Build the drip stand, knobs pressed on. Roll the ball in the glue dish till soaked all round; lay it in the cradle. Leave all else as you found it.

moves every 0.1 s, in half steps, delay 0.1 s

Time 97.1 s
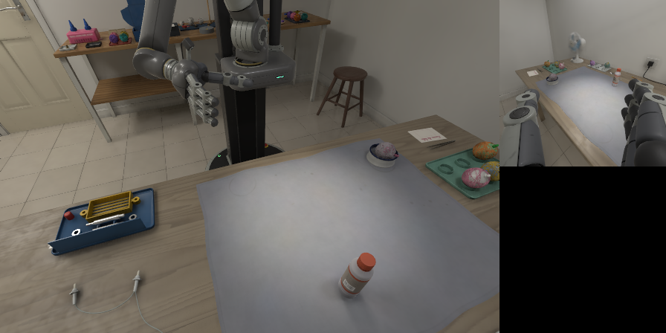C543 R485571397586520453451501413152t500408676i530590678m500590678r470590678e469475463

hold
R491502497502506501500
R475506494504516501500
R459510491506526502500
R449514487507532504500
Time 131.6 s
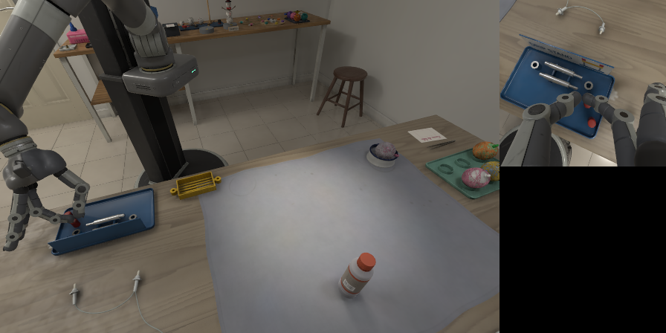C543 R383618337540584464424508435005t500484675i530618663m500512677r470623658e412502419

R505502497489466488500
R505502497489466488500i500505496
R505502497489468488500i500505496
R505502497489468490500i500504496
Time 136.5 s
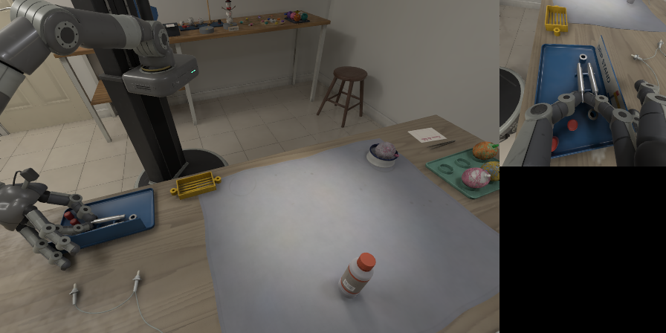C543 R390623335572570502514489402001t500486676i530597675m500511678r470601674e385524408

R513476504491498535500t500509496i500497501m500487494
R517476506491500535500t500510495m500485493
R517474506492500537500t500512495m500483492r500497501
R520474504492500537500t500513494m500481491
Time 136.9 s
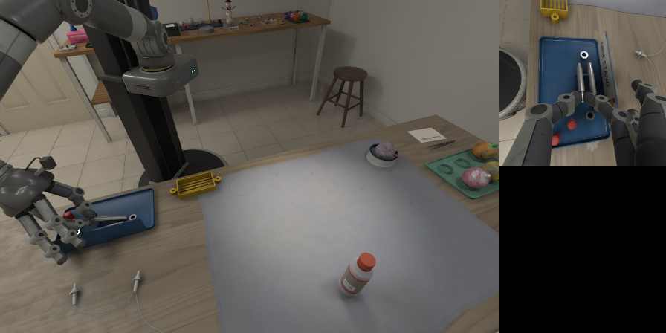C543 R392618336551586497518486403001t500486676i530594676m500510678r470599674e401509414

R522474505490498537500r500496501
R522476505490498537500r500497501
R523478506492500537500
R527480507492500537500
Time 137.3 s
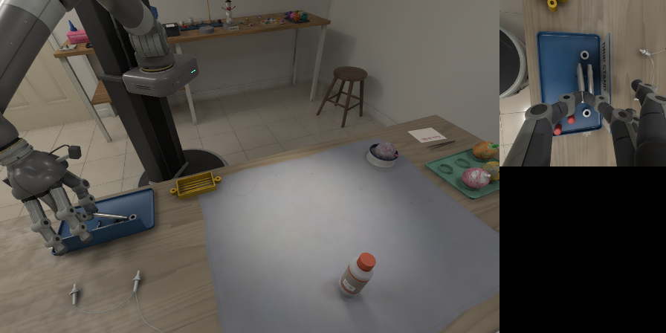C543 R396613337526596491522484404000t500487675i530594676m500510678r470595676e418498422

R529482508492500535500e587480542
R523480506494500530500e575488535
R516478503496500520500e550492527
R510474501497500516500e535492522
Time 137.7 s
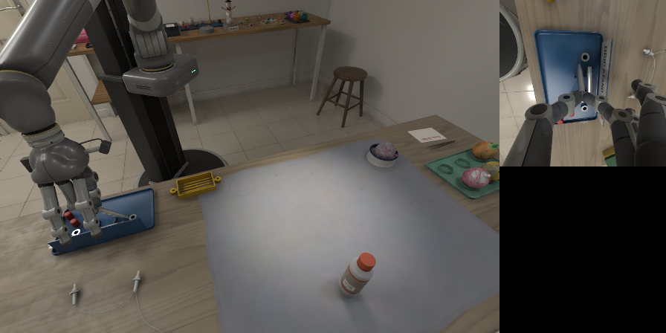C543 R401609338504599485526485405000t500487675i530594676m500510678r470594676e433495430

R512470502499500516500t500511495m500483492e536494525
R518470504499506515500t500510496m500485494
R518476502502514513500t500511495m500483492
R515484501504518512500t500510496m500485494
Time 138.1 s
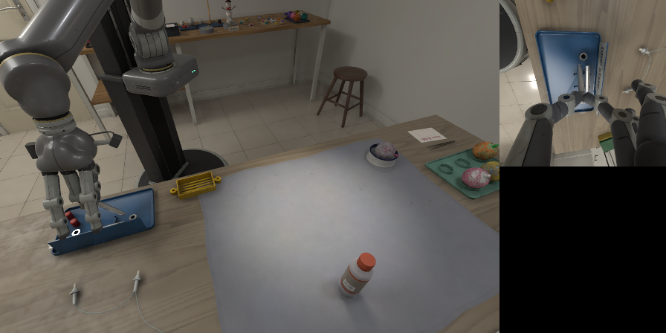C543 R403602339492598484524486404001t500487676i530594676m500510678r470594676e441494435

R515492499507520511500t500511495m500483492
R513494498506520508500t500512494m500481491
R513494500506522506500t500513494
R515494501506522506500m500480491
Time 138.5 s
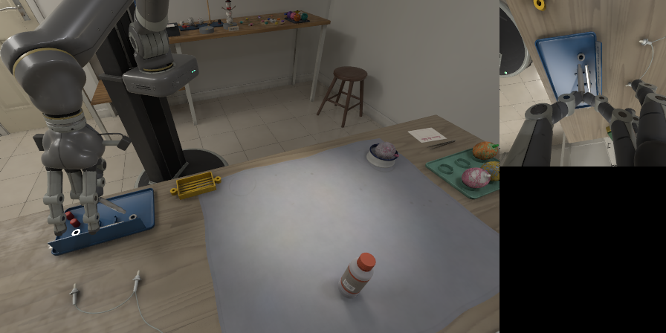C543 R406600339483598490509491401000t500487675i530594676m500510678r470594676e447500434

R513494500506520506500
R511496499504516506500
R507496498503514505500
R506496500503510503500t500511495m500483492
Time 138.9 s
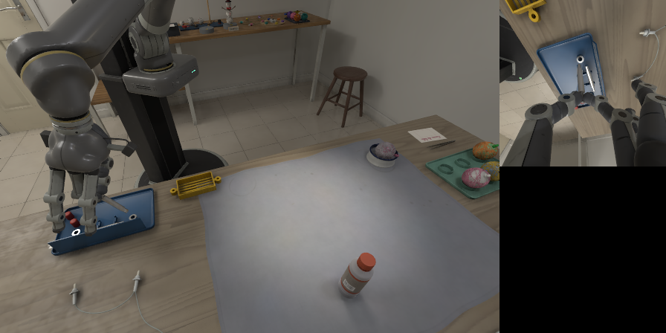C543 R408599339478597496495495400000t500487675i530594676m500510678r470594676e451505432

R506498500503508503500t500509496m500485493
R502498501t500508497m500487495
Rt500506498m500491497
hold
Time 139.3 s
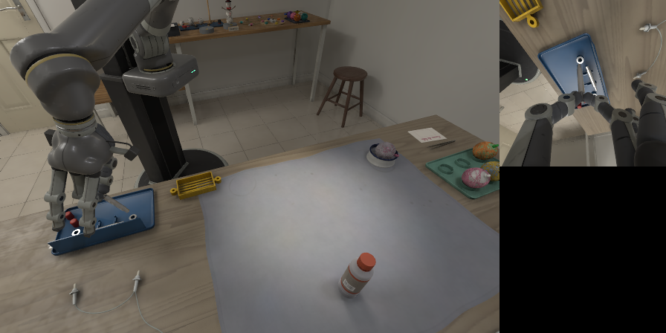C543 R410599339476597499490497401001t500486676i530594676m500510678r470594676e452506431

Rm500491496
hold
R506506502499504504500
R516518501496508511500
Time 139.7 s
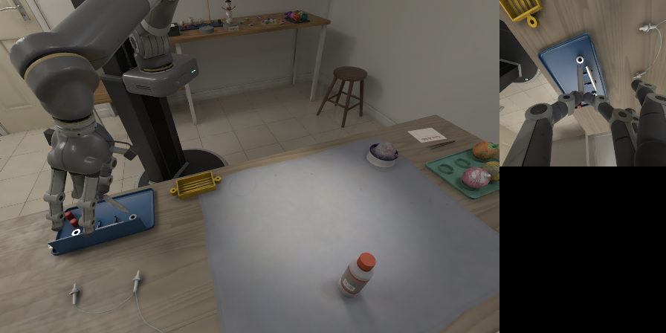C543 R409599339475597499490496401001t500486676i530594676m500511678r470594676e452507432

R519522500498506512500m500490496
R513520500500502506500t500508497m500488495
R500512500t500507497m500490496
R499510502t500506497m500491496
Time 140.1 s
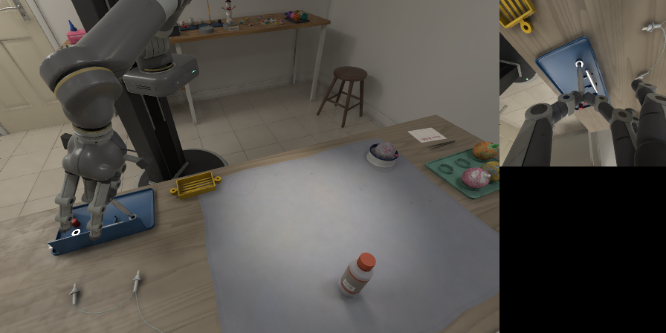C543 R412603339469595499486495401001t500486676i530594676m500511678r470594676e457511432

R499506502
R496504501
R498502499499500502500t500506498
R502500501500500506500
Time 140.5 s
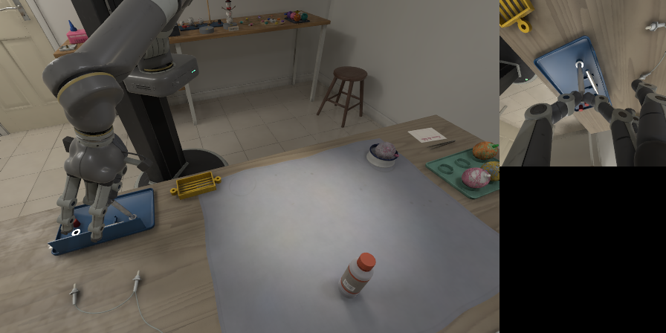C543 R411604339469595499486495401001t500486676i530594676m500511678r470594676e457511432

R510500501499500515500
R519500500499500523500
R527502501499500529500t500507497m500490496
R529502501498500531500t500509497m500488495e557558519
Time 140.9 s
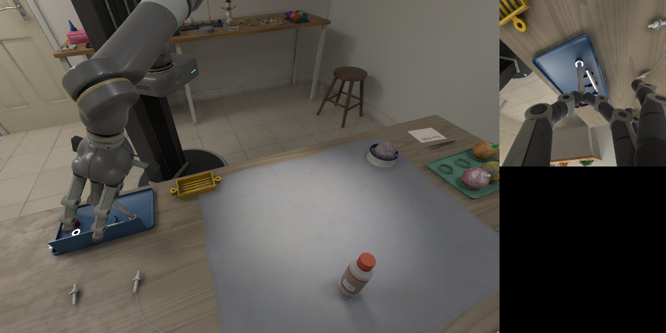C543 R414604339457590498487492401001t500486676i530594676m500511678r470594676e465518434

R527504501498500531500t500510496m500486494
R525508502499500529500t500511495m500484493
R518510502499500521500t500512495m500482492
R510508501500500513500t500513494m500480490
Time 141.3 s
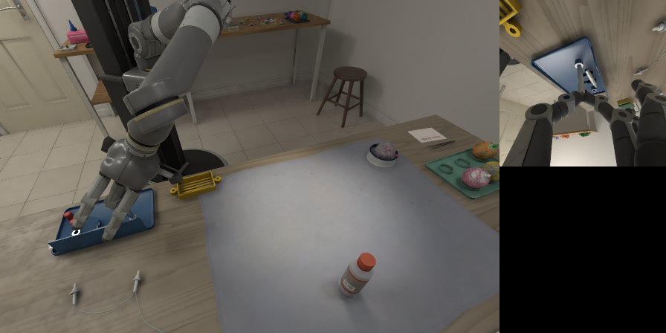C543 R420605339439579498489488401000t500487676i530594676m500510678r470594676e474529437

R504506499t500511495m500483492
R500506500t500507497m500489495
Rt500505498m500491497
R499502502
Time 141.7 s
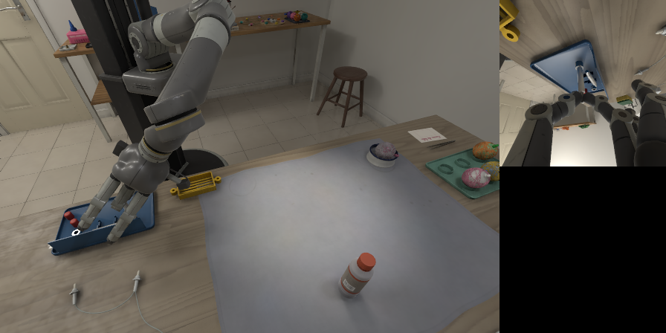C543 R420606339436577498490488401001t500487676i530594676m500511678r470594676e474531437

hold
R500500500
hold
Rt500503499m500495498
Rt500501500m500499500
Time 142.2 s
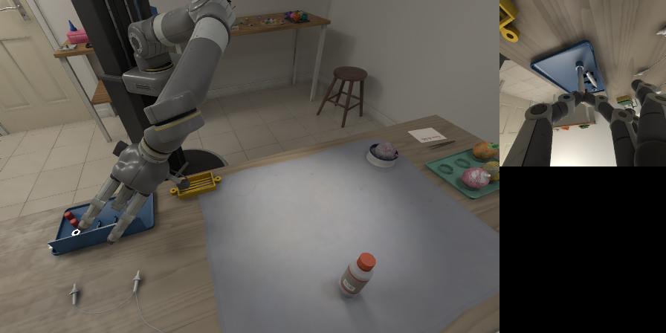C543 R420607339436577497490488401001t500486676i530594676m500511678r470594676e474531437

Rt500498500m500502500
Rt500497500m500503500
Rt500496500m500504500
Rt500496500
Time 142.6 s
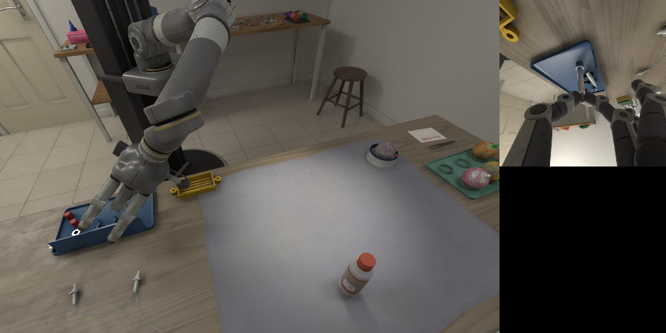C543 R420607339436577498490488401006t500484676i530594676m500513679r470594676e474531437

Rt500498500i500513494m500503500r500513494
Ri500517491r500517491
Ri500520488m500501499r500517490
Ri500516489r500516489
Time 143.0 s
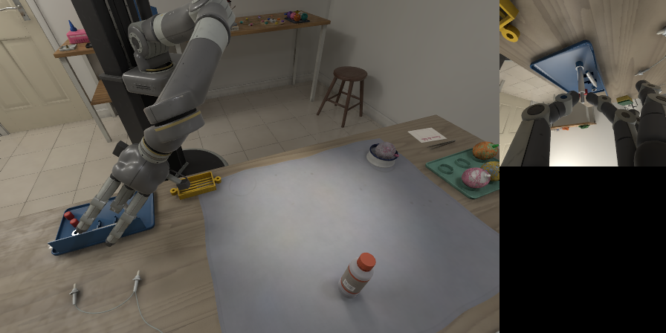C543 R420607339436577498490488401011t500482676i530607670m500516679r470607670e474531437

R500494500i500514490r500514489
R500486500i500509493r500511492
R500476500i500505495r500506495
R500468500
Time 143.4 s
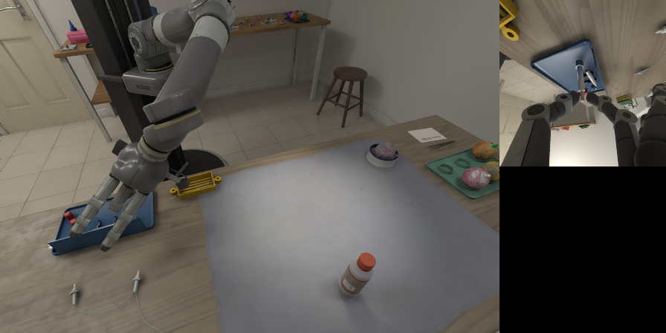C543 R420605339436577498490488401012t500482676i530623659m500517678r470623659e474530437

R500472500i500502498r500501499
R502486501
hold
hold
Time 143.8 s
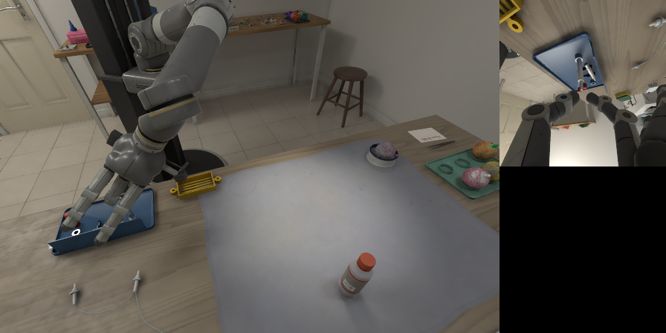C543 R421600339436577497490488401012t500482676i530625656m500517678r470624657e474528438

hold
R496500501500500494500t500501500m500499500
R493498502499498485500
R488496504497498476500
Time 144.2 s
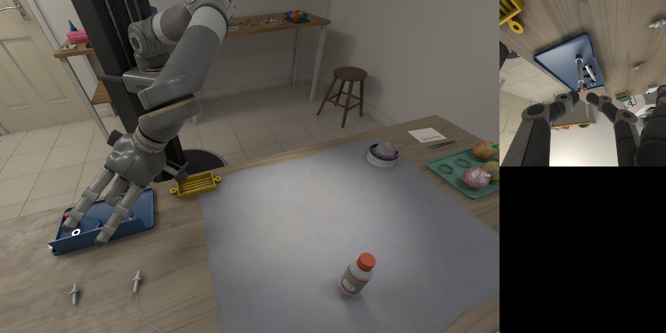C543 R420600339438579497490488401011t500482676i530625656m500516678r470624657e472525438

R486496504497500472500
R486498504498500468500
R485502506499498466500
R484504505499498466500
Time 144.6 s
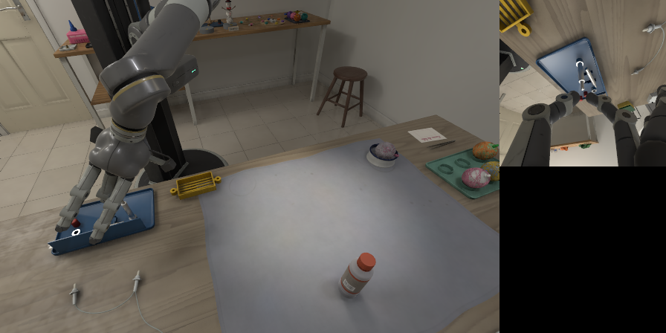C543 R418600340457590495488489401010t500483676i530625657m500516678r470624657e464512437

R484508505497498465500
R484514505497498465500
R485516506497498465500e444464486
R486522504499498466500
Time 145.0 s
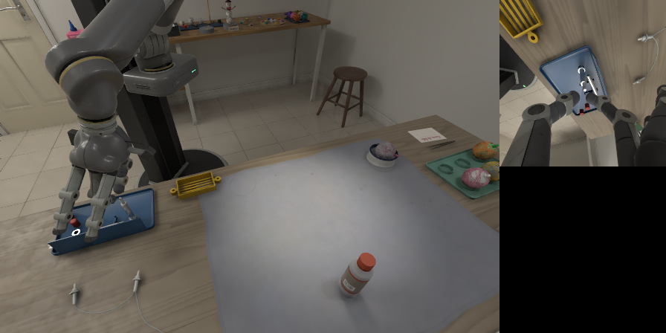C543 R415603341482598493487491401010t500483676i530625657m500516678r470624657e452502435

R485526506499500466500
R484530505497500463500
R484536505497498465500
R484538505498498468500
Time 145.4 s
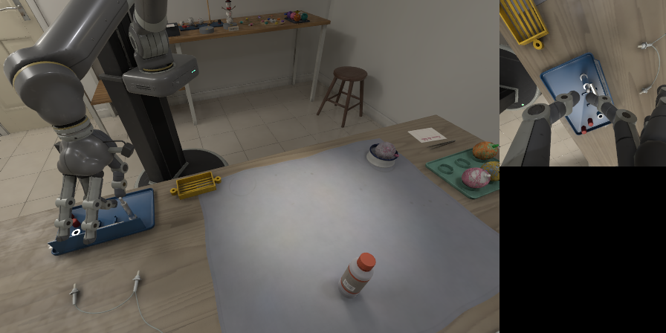C543 R412609342508599492486493401010t500483676i530625657m500516678r470624657e438498430

R488534504497500470500
R489526503497500476500
R491520501499500483500
R495516503500500487500
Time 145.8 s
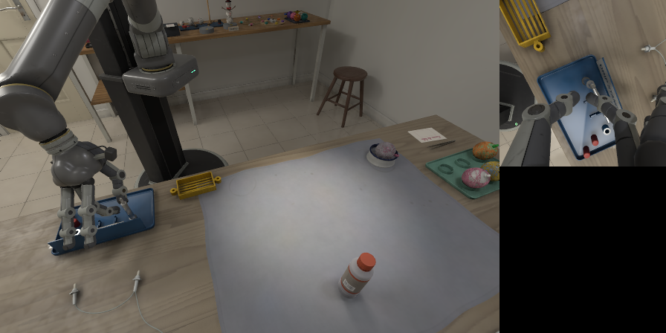C543 R410616343528596491486494401010t500483676i530625657m500516678r470624657e427499425

R497512503499500491500
R497506501
R500502500501500498500
hold
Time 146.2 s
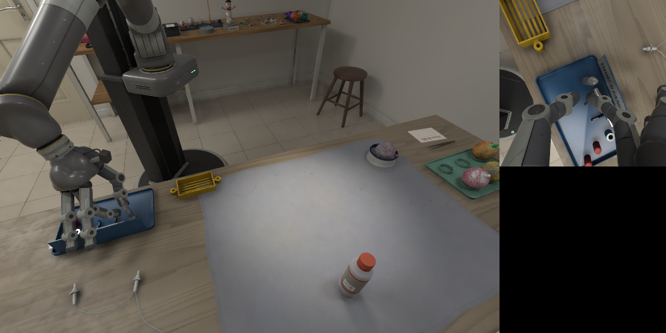C543 R410618343533594490485495401010t500483676i530625657m500516678r470624657e425499423

hold
R505512497
R510524495
R509522492
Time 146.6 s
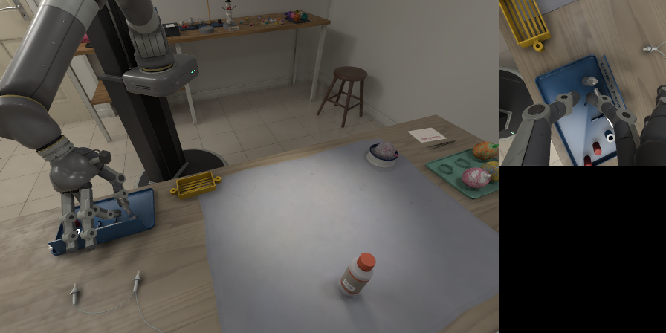C543 R410620343533594491486495401010t500483676i530625657m500516678r470624657e425501422

R503510491
R499506491
R498506493
R498502493
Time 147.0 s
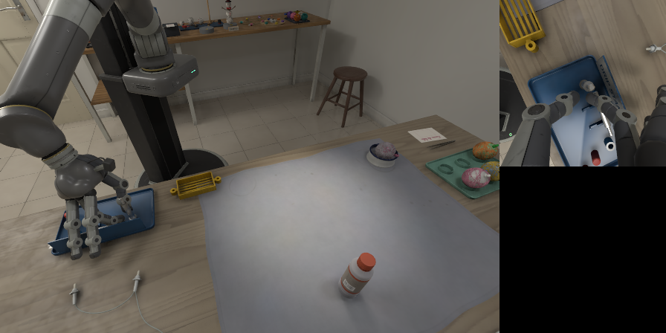C543 R411623341533594491485495401009t500483676i530625657m500515678r470624657e425503421

R496500492
R496502494
R496500499m500503501
R496496505m500504502
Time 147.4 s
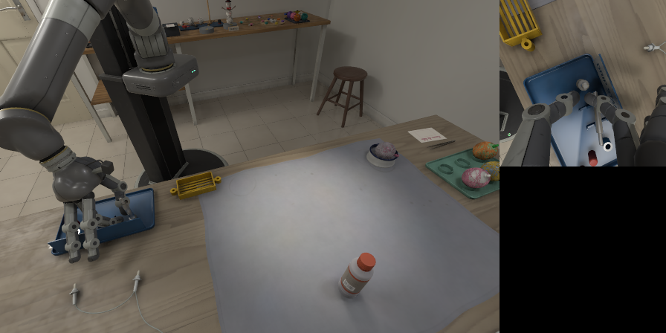C543 R410623340533594491486495401007t500483676i530625657m500513677r470624657e424504420

R495490509m500504502
R495484509m500503502
R495478509m500501500
R497486508m500499500
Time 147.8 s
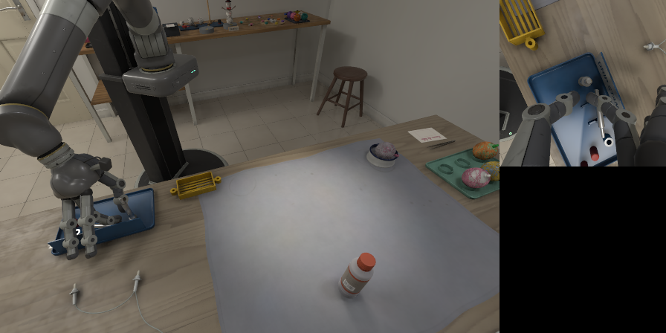C543 R409620341533594490485495401011t500483676i530625657m500517679r470624657e424501422

R499494504m500499499
hold
hold
R485500493497496495500
